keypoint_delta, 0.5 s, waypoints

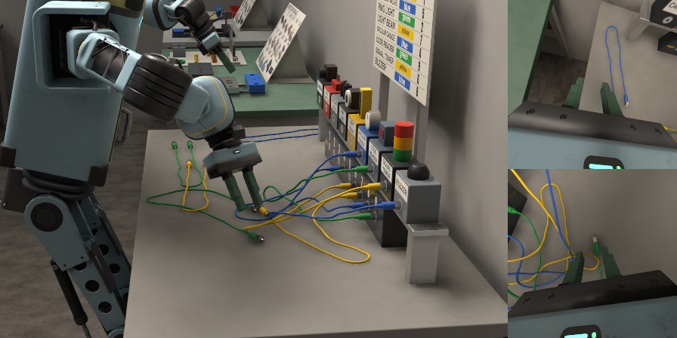R -10 576 1412, 36 82 -44, -78 1 -62, 33. L -71 454 2203, 56 83 6, 10 0 -99, 33. Base. Camera 649, 0 33 94, 100 0 0

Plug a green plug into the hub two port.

R499532503496499494494499497 L500500500 B500500500
